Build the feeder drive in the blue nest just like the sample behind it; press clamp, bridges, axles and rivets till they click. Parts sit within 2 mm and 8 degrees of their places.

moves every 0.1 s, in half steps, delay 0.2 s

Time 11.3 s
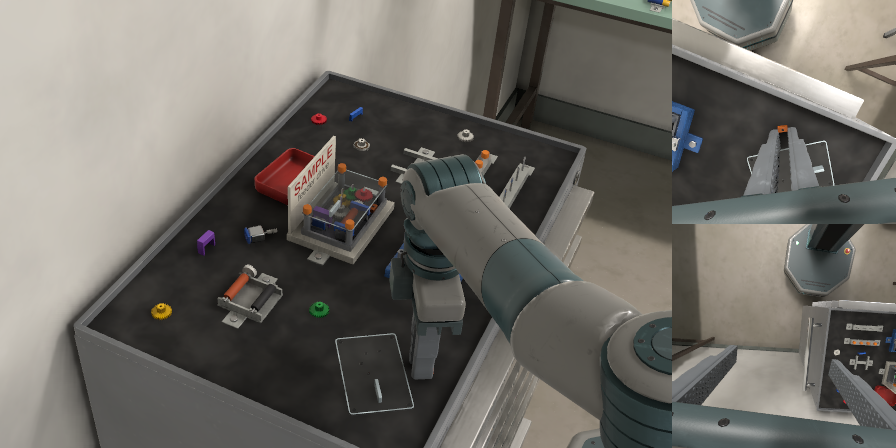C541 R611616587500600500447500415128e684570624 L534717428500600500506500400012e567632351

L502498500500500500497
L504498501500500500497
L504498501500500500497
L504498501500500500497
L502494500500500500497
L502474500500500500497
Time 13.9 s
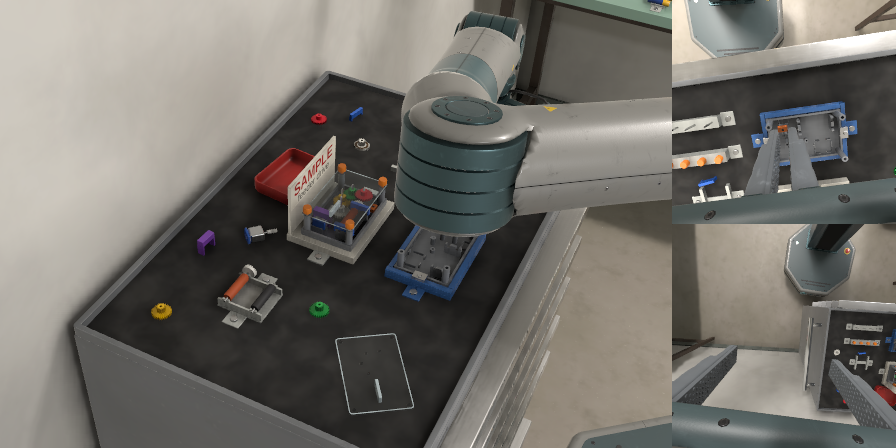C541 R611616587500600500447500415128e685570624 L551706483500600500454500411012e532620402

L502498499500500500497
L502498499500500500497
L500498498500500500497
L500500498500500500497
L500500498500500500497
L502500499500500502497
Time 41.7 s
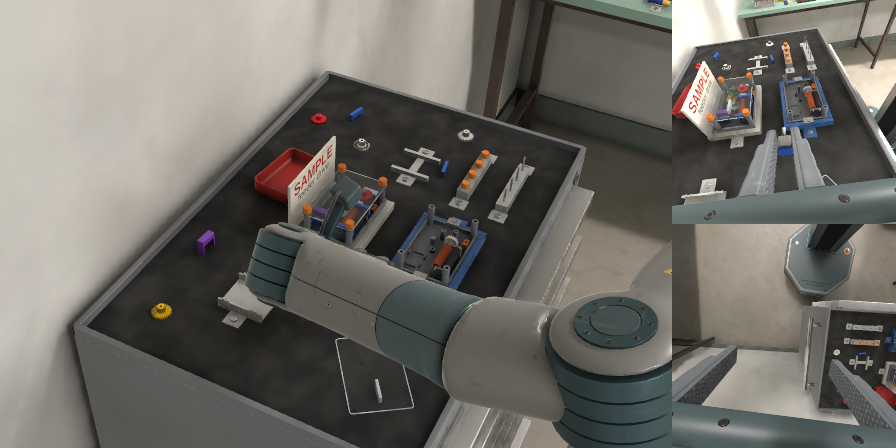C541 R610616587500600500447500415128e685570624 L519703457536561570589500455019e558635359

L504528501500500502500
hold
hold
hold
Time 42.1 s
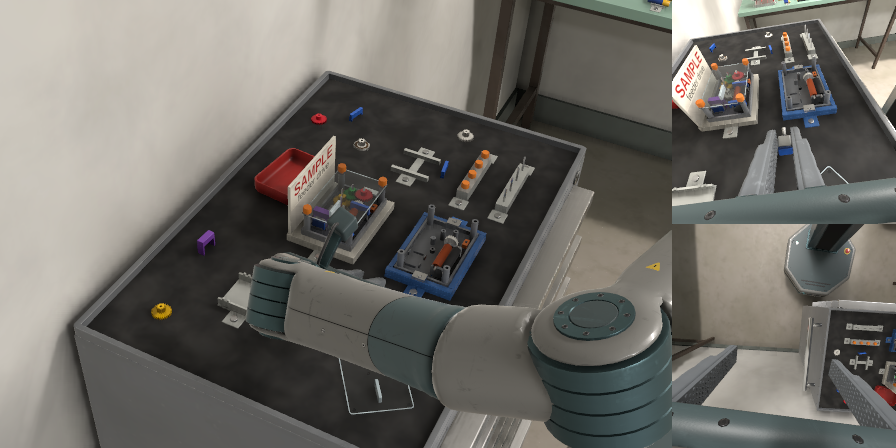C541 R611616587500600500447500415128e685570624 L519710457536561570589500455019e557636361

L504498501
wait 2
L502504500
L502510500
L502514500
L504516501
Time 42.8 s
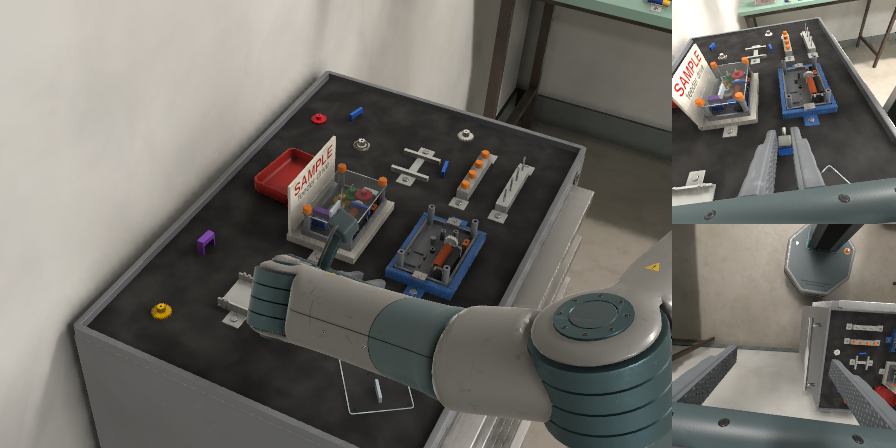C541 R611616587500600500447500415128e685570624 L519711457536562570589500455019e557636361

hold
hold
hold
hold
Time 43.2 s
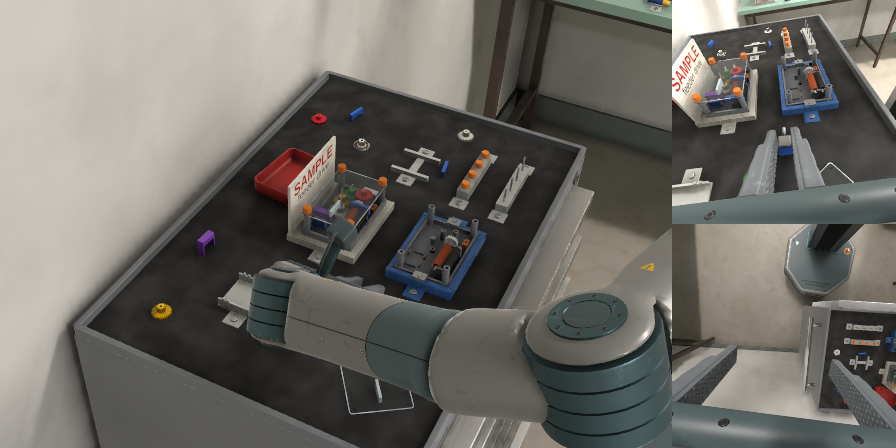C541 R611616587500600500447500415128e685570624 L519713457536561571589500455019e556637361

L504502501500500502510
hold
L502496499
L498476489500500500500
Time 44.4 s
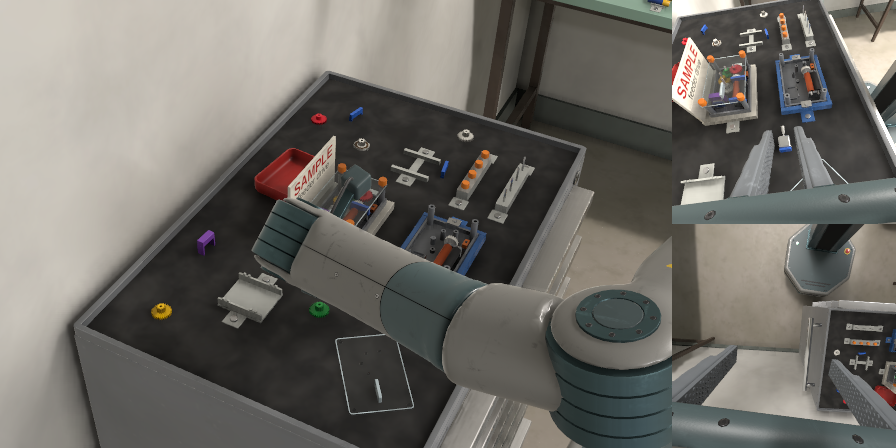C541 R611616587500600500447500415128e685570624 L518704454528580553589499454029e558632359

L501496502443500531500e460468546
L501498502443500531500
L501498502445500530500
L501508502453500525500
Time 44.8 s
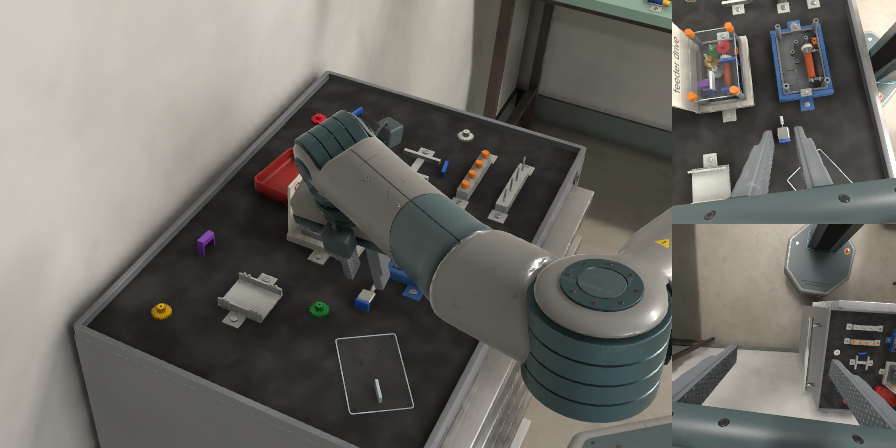C541 R611616587500600500447500415128e685570624 L518704455513596525589500454029e553628365

L502518500462498520500
L502528500476500513500
L502532499
L504524499
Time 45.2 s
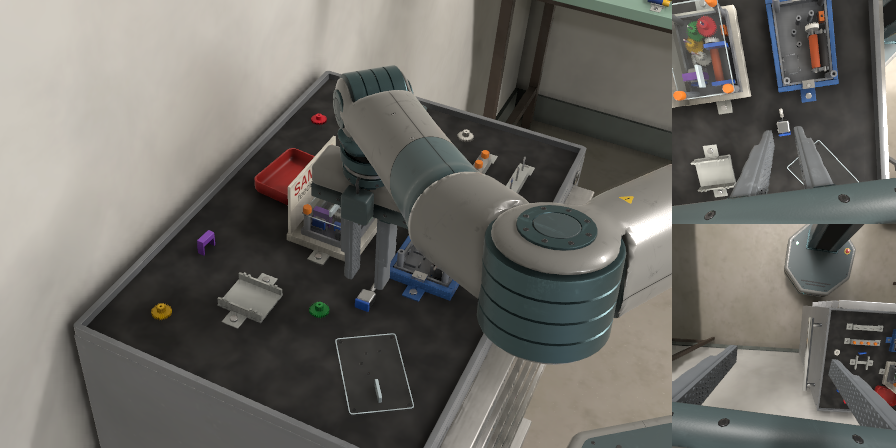C541 R611617587500600500447500415128e685570624 L518707455501600502589500455029e546625374

L504512499
hold
hold
hold
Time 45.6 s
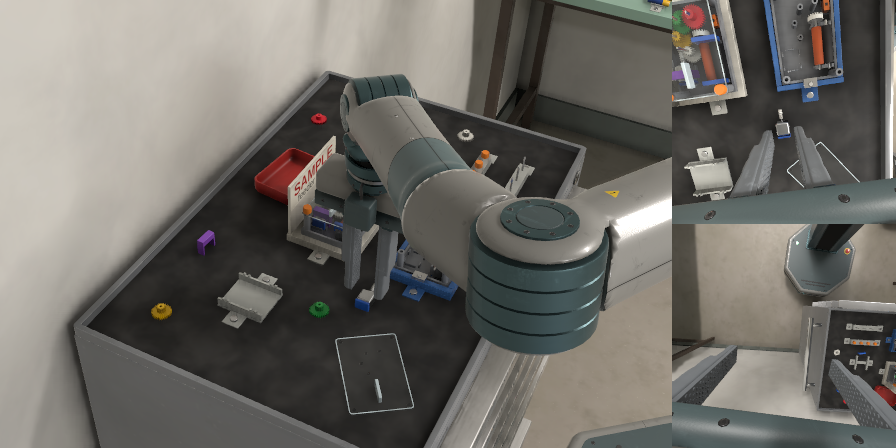C541 R611616587500600500447500415128e685570624 L518710455500600500589500454029e545626376

L503504503500498500500
L502508507
L502516507
L503520505500498500500
L502522500
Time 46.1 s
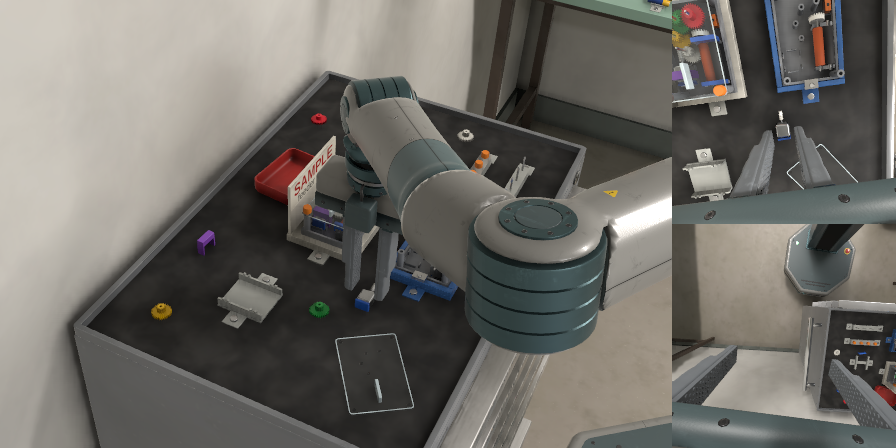C541 R611616587500600500447500415128e685570624 L518711456500600500589500455029e544626376

L502518500
L502514499
L502508499
L502504500
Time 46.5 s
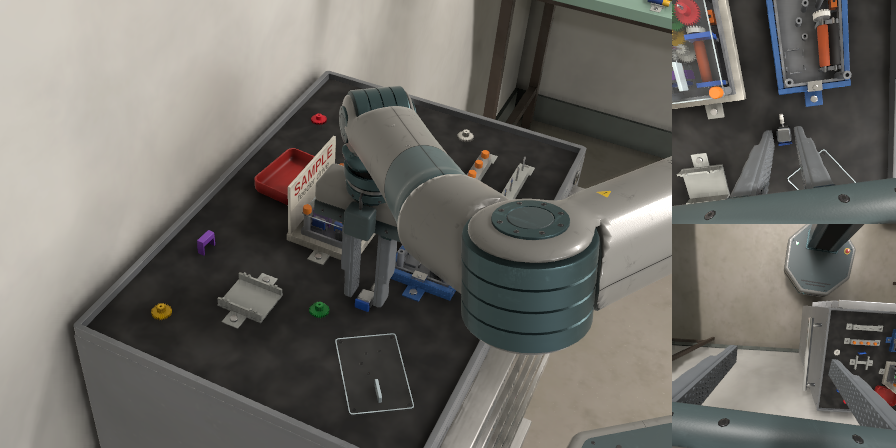C541 R611616587500600500447500415128e685570624 L518715456500600500590500456029e544627377

L502500500
hold
hold
L502498500500500500494
hold
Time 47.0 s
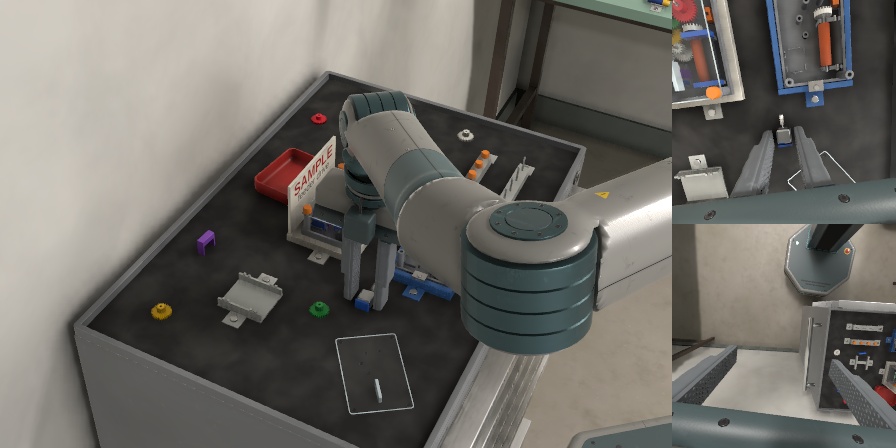C541 R611616587500600500447500415128e685570624 L518716456500600500590500456029e544628377

L502498500500500500494
hold
L504498501500500500494
hold
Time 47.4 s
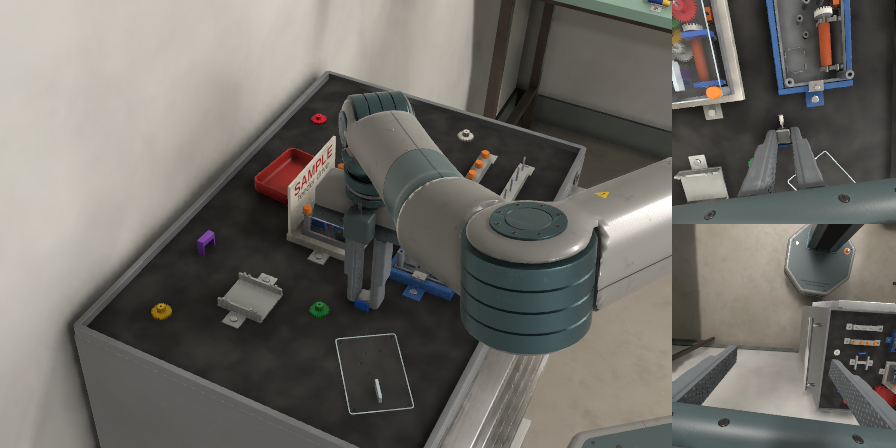C541 R611616587500600500447500415128e685570624 L518716456500600500590500456019e544628377

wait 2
L502476499
L504452501
L510420509e502468499
L525404523
L553418552500502500500
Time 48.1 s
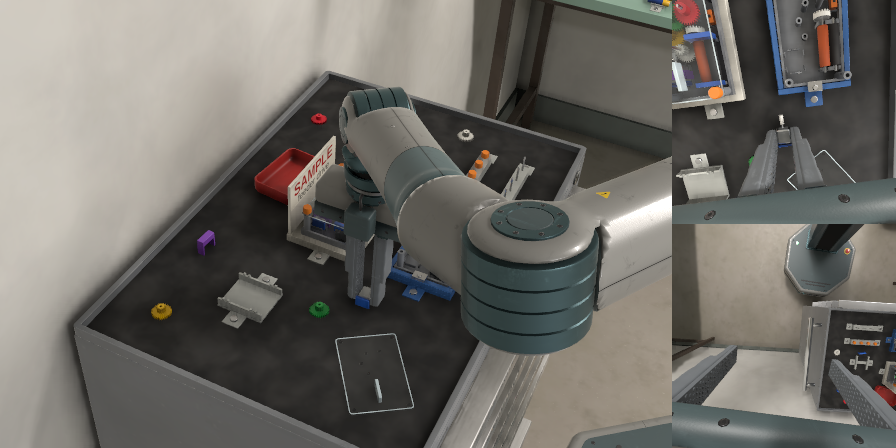C541 R610616587500600500447500415128e685570624 L518712456500600500590500456019e544626376

L577448581
L590488594
L585516591500502500500e457490584
L561536562
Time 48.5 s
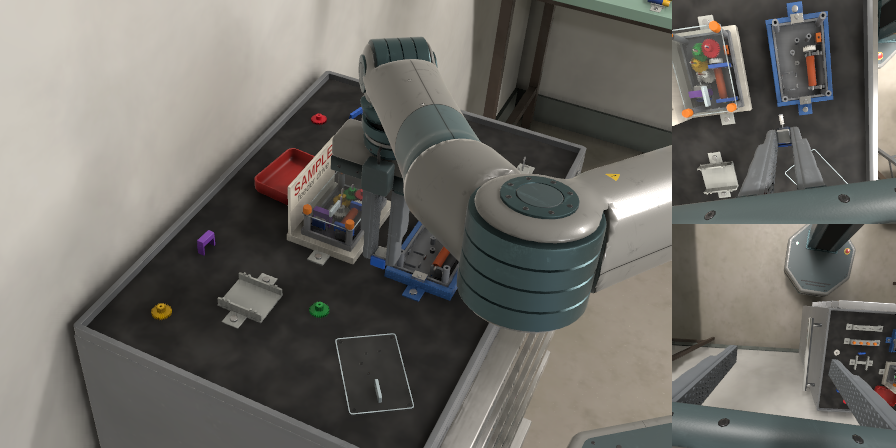C541 R611616587500600500447500415128e685570624 L526700464500600500589500455019e541621383

L535548533
L516546510
L506540501
L502524499
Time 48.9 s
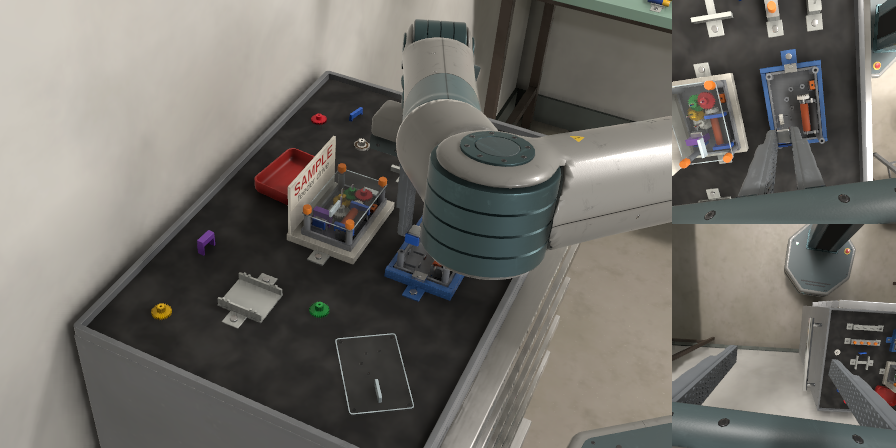C541 R611617587500600500447500415128e685570624 L535706474500600500589500455019e537622391

hold
hold
hold
hold
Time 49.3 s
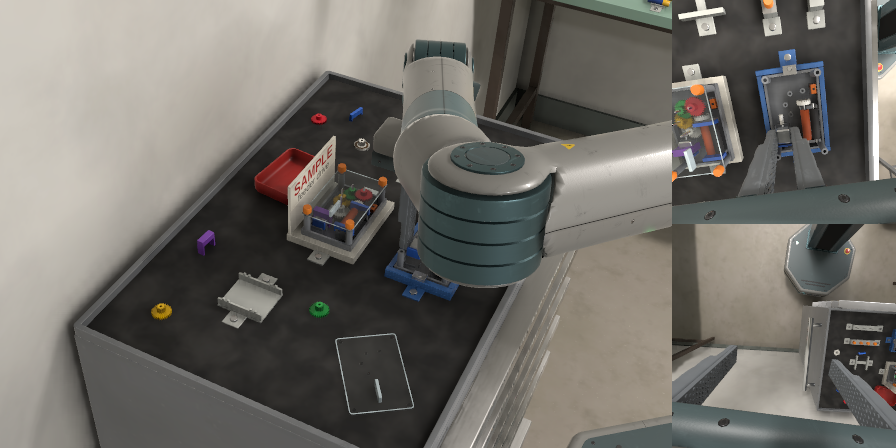C541 R611616587500600500447500415128e685570624 L535710474500600501589500455019e536624391

hold
L500500500
L500502500
L500512500
L502520499
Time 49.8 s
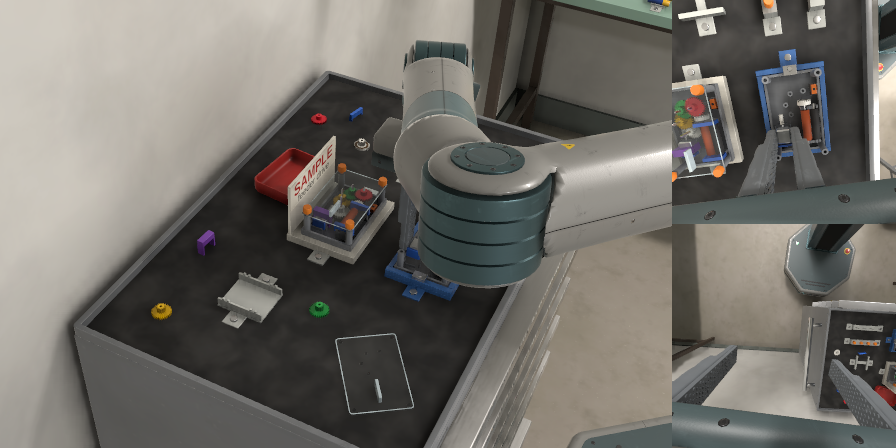C541 R611616587500600500447500415128e685570624 L535710474500600501589500455019e536624391

L502520499
hold
hold
hold
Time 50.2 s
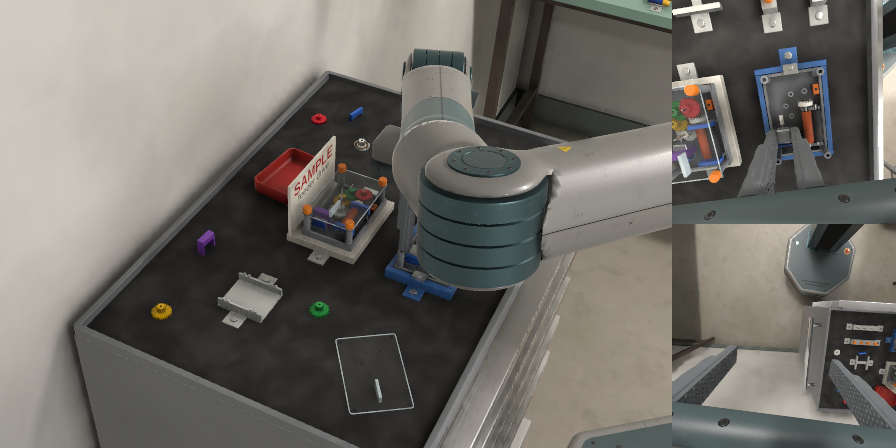C541 R611616587500600500447500415128e685570624 L535713474500600500589500455019e536625391

hold
hold
hold
L500500500
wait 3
L502500500500500500510
L502500500500500500505
hold
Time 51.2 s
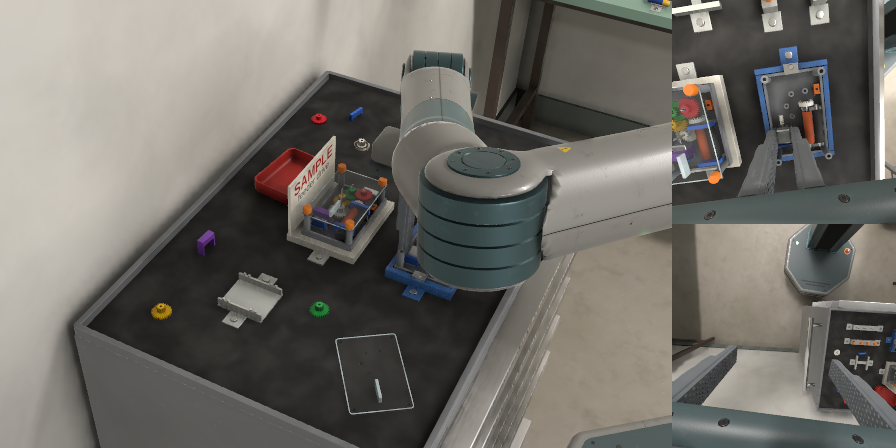C541 R611616587500600500447500415128e685570624 L535713474500600500589500455028e536625391

hold
L502486499
L502464499
L498432500
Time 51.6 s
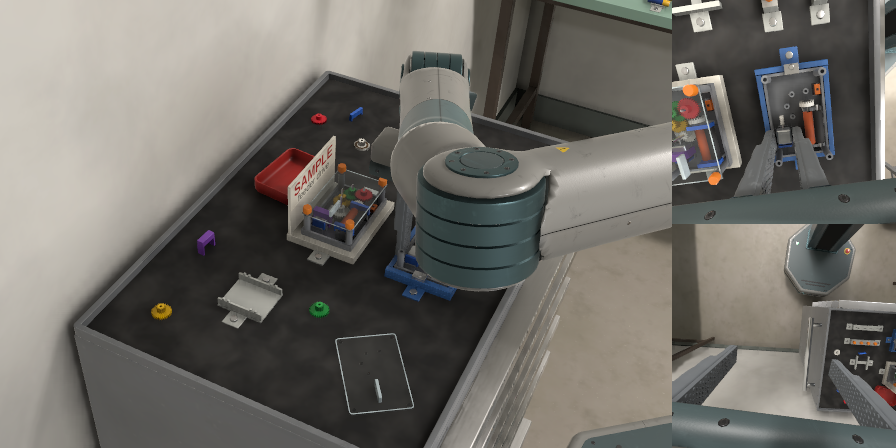C541 R611616587500600500447500415128e685570624 L535713474500600500589500455024e536625392

L492402500e507454498
L468390503500502500500
L433394506
L397418510500504500495
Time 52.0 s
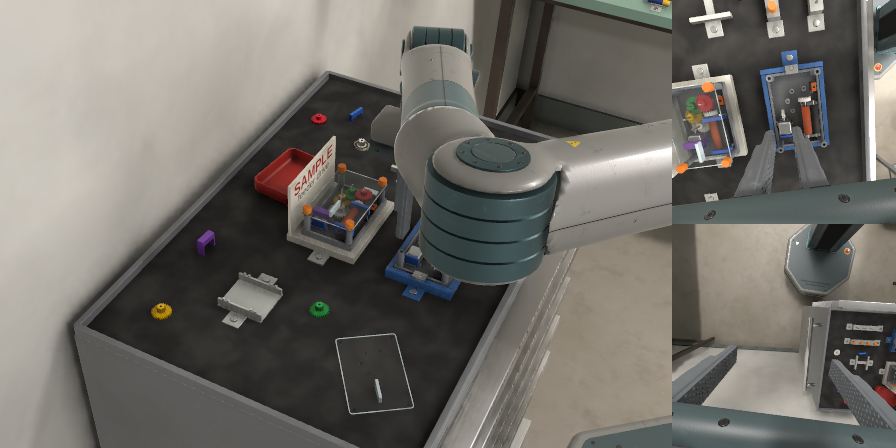C541 R611617587500600500447500415128e685570624 L533701474500600501589500454024e537620390

L367450513
L351478513498504500500e480492549
L340492513e474498564
L339498512500504502500e475496570
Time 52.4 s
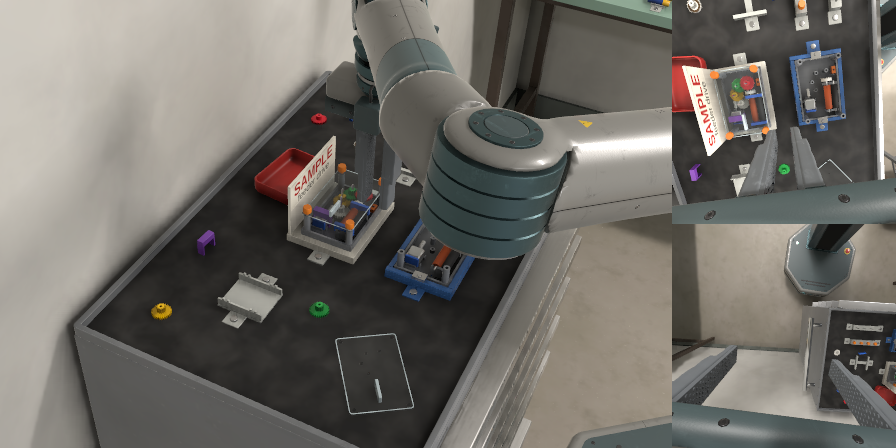C541 R611616587500600500447500415128e685570624 L514690476501600501588500453019e536616394

L338498514500504502500e472506582
L340502514499504504500e471510594
L342506513499504504500e470516604
L359528511499504504500e475526603
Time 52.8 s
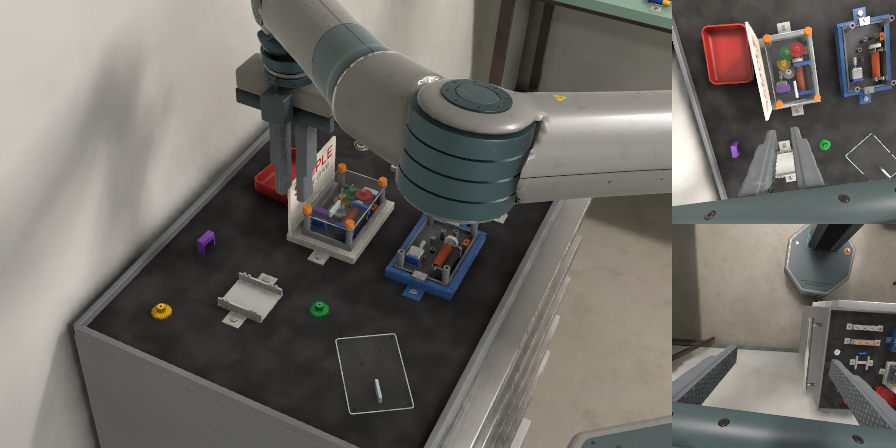C541 R611616587500600500447500415128e685570624 L488690478502600500587499451019e532616406

L385556509e479538596
L418576507
L452580503499502504500
L479570501
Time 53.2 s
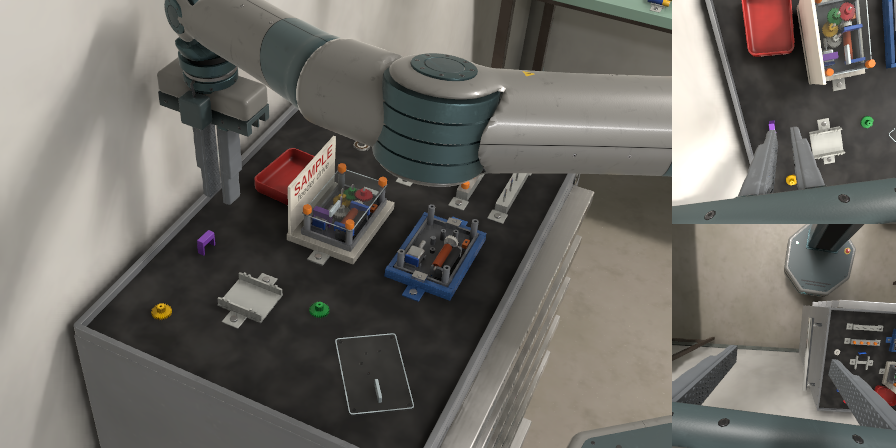C541 R611617587500600500447500415128e685570624 L468697480502600500586499449019e528621421

L494554499
L500536498
L502520499
hold
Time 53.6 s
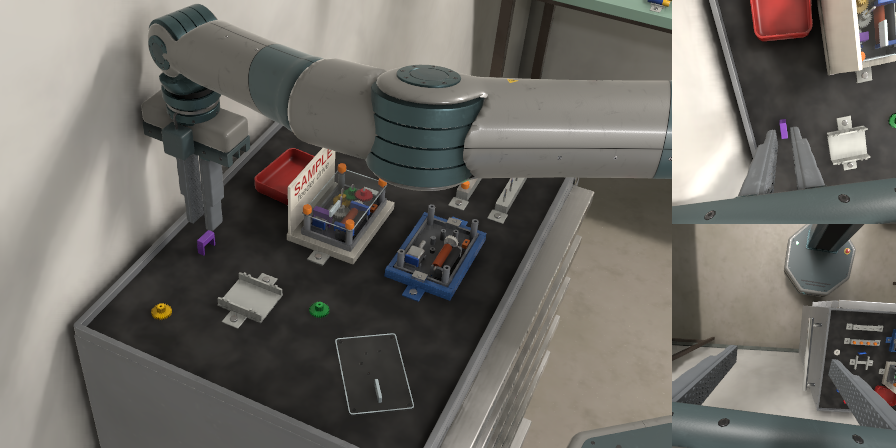C541 R611616587500600500447500415128e685570624 L465707480501600500586499449019e527626423

hold
hold
hold
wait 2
L504496499
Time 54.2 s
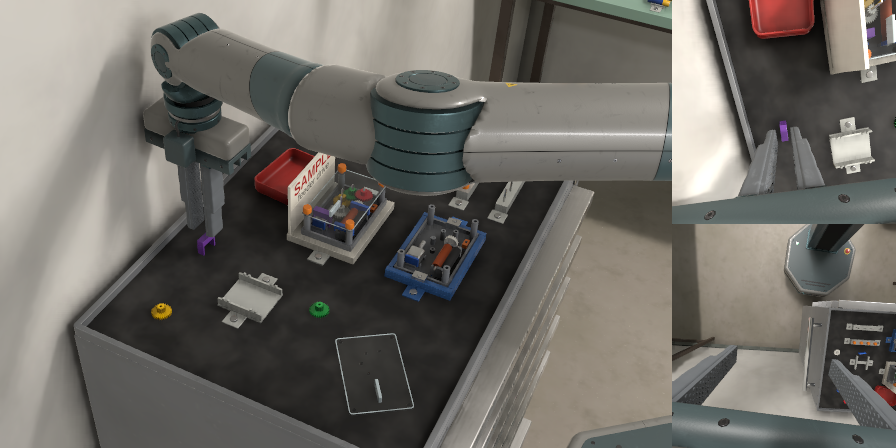C541 R611616587500600500447500415128e685570624 L465708480500600500586500449019e527627423

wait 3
L502506500
L502518500502502500500
L502526500
L502526499
L502520499
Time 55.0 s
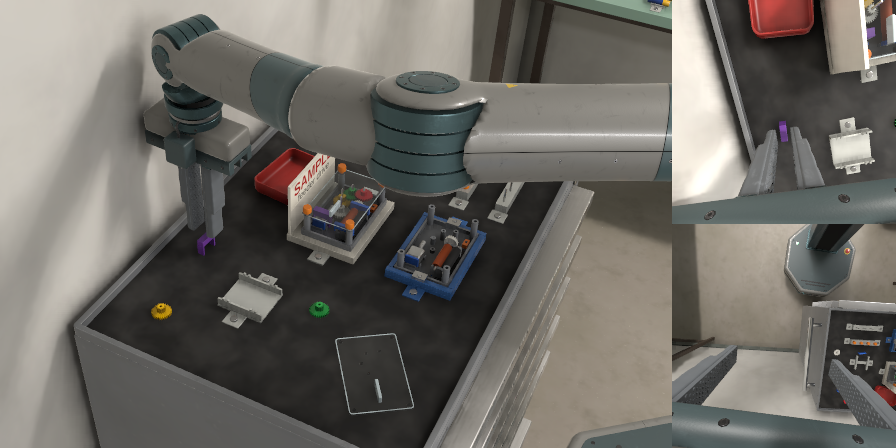C541 R611616587500600500447500415128e685570624 L465710480500600500586500449019e527628423

L502512499
hold
hold
hold
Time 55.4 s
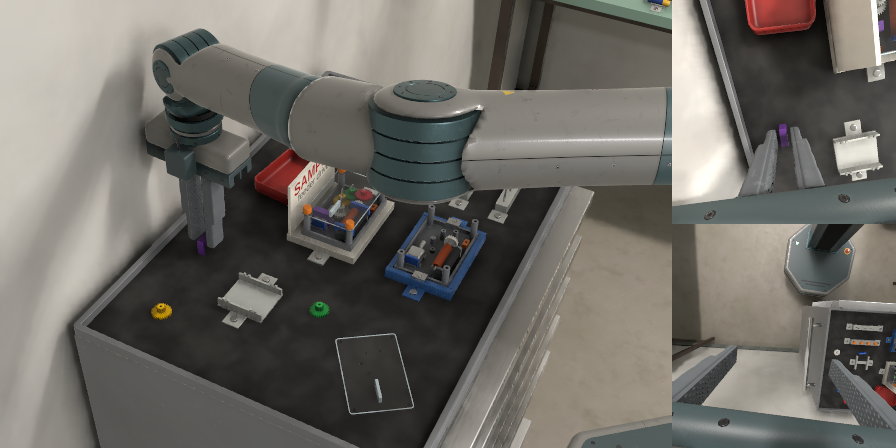C541 R611616587500600500447500415128e685570624 L465713480500600501585500448019e527630423

L504498501500500500481
hold
hold
hold
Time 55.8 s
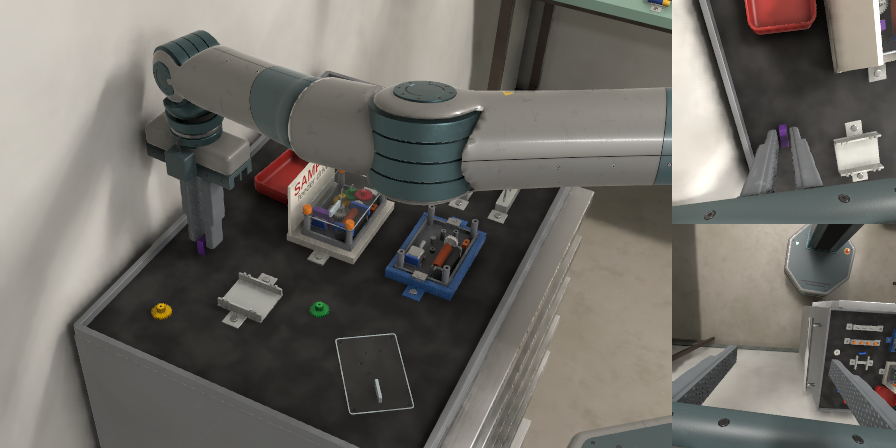C541 R611616587500600500447500415128e685570624 L465713480500600501585500448009e527630423

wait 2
L502474499
L502446499
L507406498500504502500
L517380498500510500500
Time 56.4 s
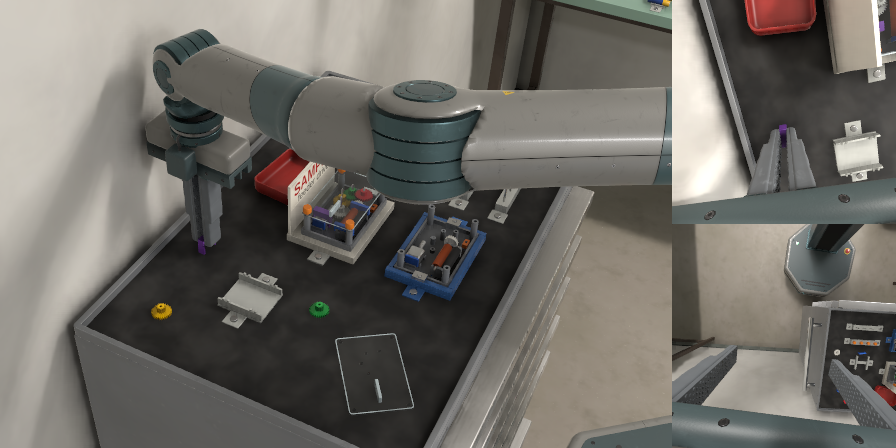C541 R611617587500600500447500415128e685570624 L465711480500600501585500448009e527628423

L547372495500526500500
L580382493498546500500
L618414488498570500500e521452421
L648448485499588498500e523472413
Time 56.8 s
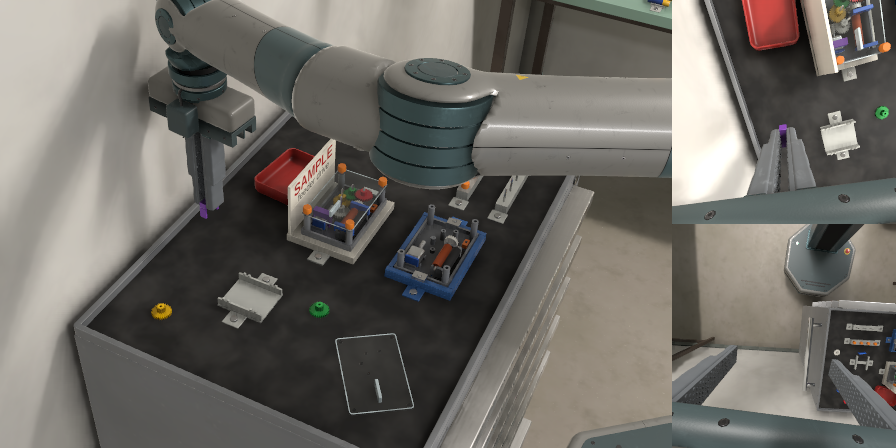C541 R611617587500600500447500415128e685570624 L470692480499600501579501439009e529619417

L665476483499598498500e526486412
L673492483499604496500e527496416
L675498483499606496500
L677502484499606496500
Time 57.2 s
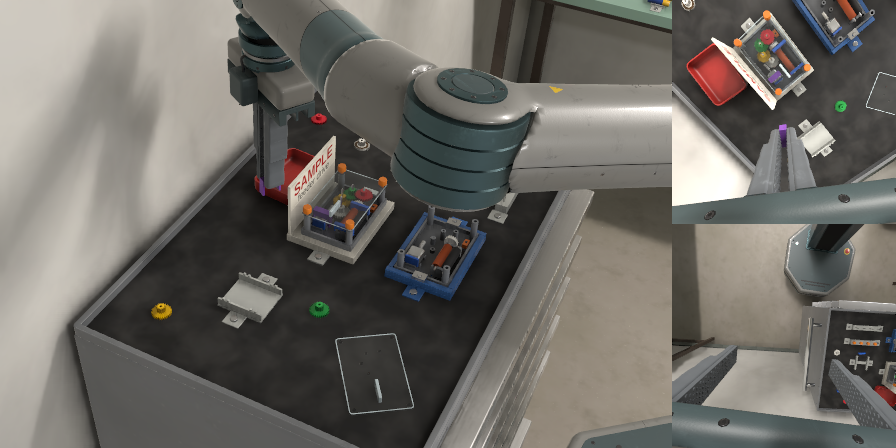C541 R611616587500600500447500415128e685570624 L494685478498600500539501408009e533615401

L675508485499604496500
L666522485499598496500
L641550487499584496500e508518477
L610578490499566498500e500530490
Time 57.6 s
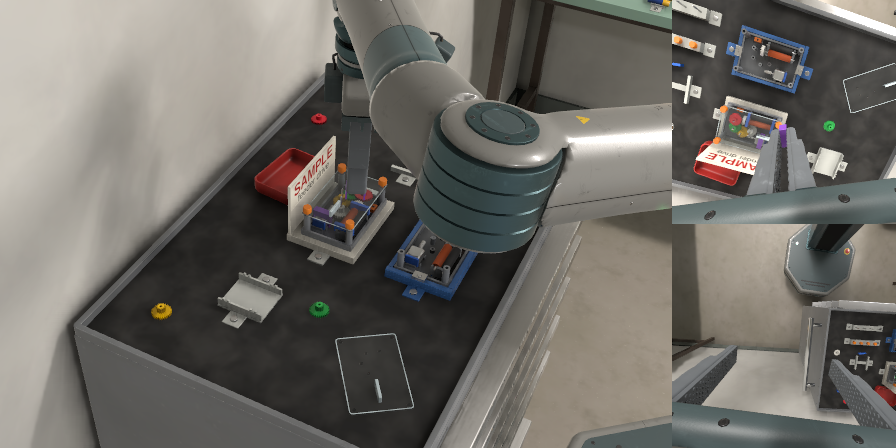C541 R611616587500600500447500415128e685570624 L521687475499600500483500401009e537616392

L569588494499542498500e496532501
L540584497500522498500
L517568498
L508550500
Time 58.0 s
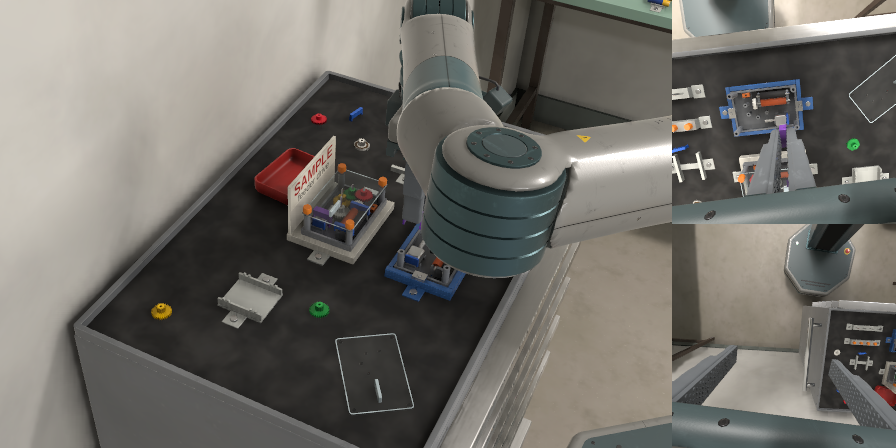C541 R611617587500600500447500415128e685570624 L535699474500600499455499411009e537621390

L504528499
hold
L502502499
hold
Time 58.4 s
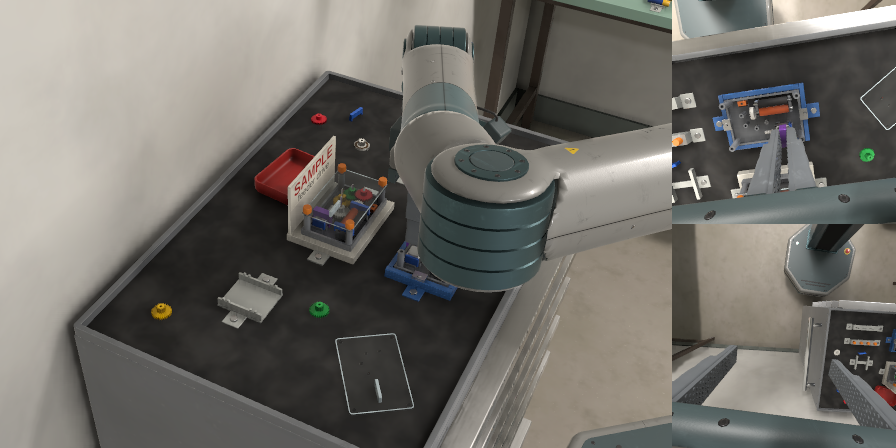C541 R611616587500600500447500415128e685570623 L535706474500600500454500411009e537624390

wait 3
L502498500
hold
hold
L500500500
L500502500500502500500
L500514500
L502526500
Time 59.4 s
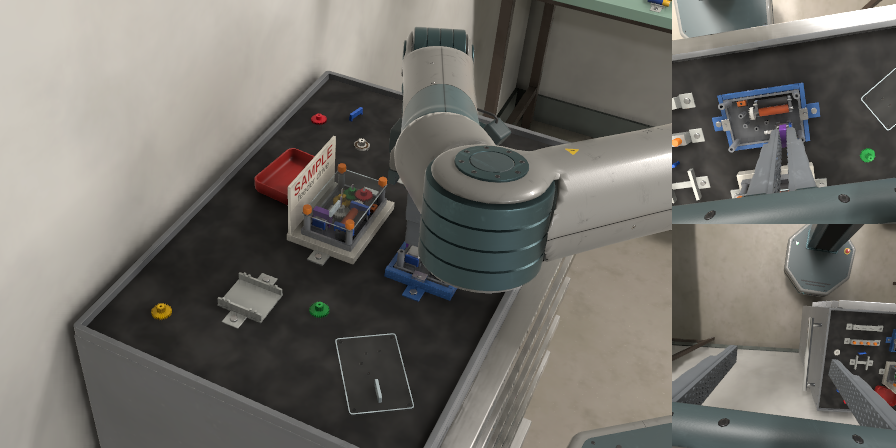C541 R611616587500600500447500415128e685570624 L535706474500600500454500411009e537624390

L502532500
L502530500
L502526500
L502522500
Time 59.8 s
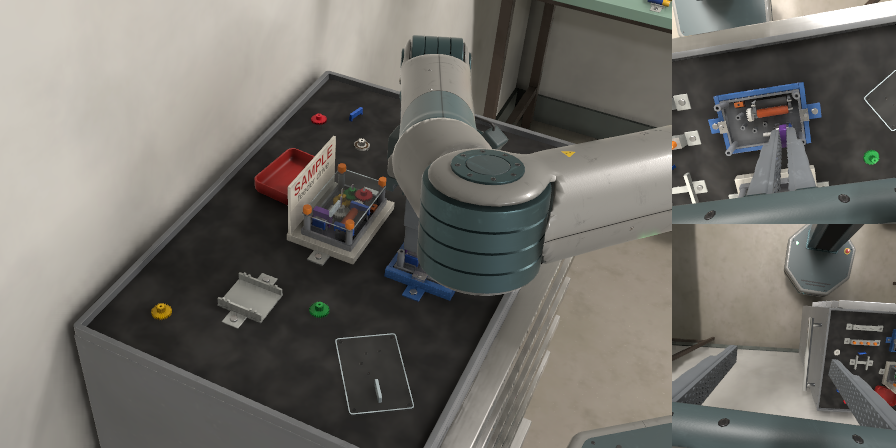C541 R611616587500600500447500415128e685570624 L535710474501600500453500411009e536626391

L500520500
hold
hold
hold
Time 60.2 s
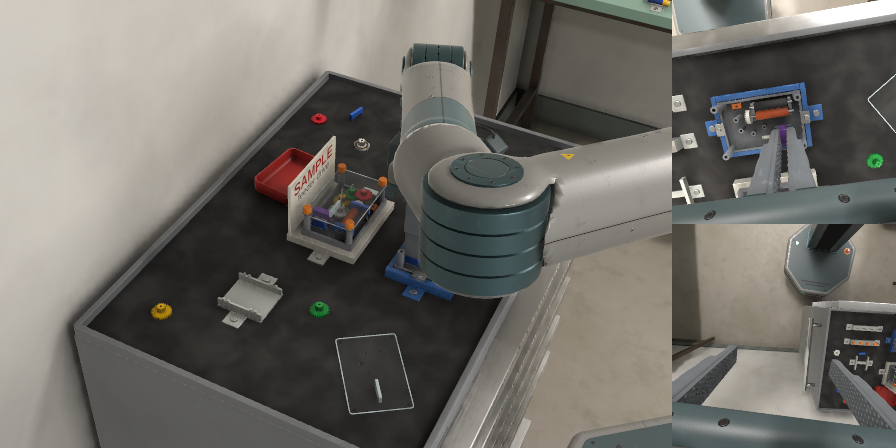C541 R611616587500600500447500415128e684570624 L535711474500600500453500411009e536627391

hold
hold
L500512500
L500504500
L500500500
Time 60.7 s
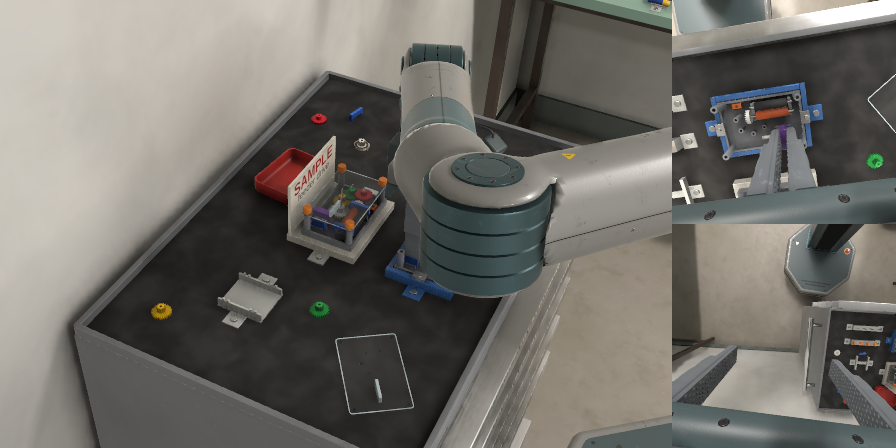C541 R611617587500600500447500415128e684570624 L535711474501600500453500411009e536627391

L500496500
R502498499
hold
hold
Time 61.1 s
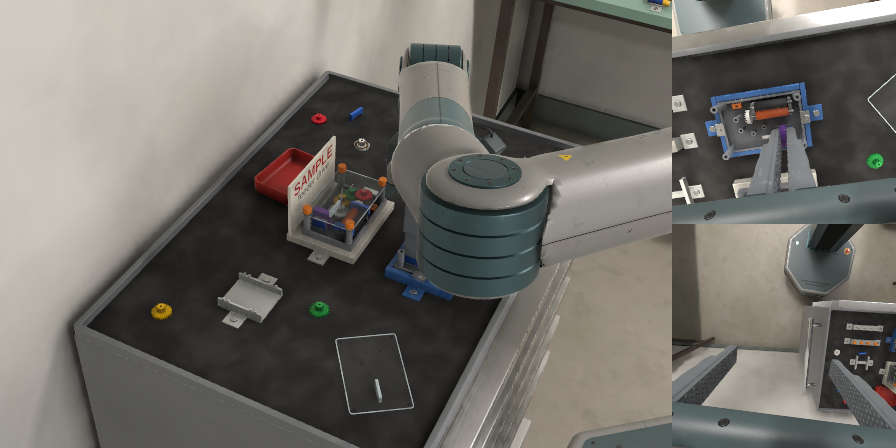C541 R611617587500600500447500415128e685570623 L535711474501600500453500411009e536627391

L500494500500500502510
L500494500500500502505
hold
hold
L504486499
